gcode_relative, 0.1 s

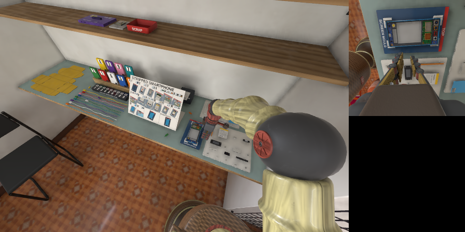R 501 272 869, 0 1 -100, 99 15 0, 22. Camera 40 234 1613, 52 31 -79, 52 -86 0

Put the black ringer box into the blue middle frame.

G91 G1 X12.2 Y-22.7 Z-0.2 A0.0 B0.0 C0.0 S22.0
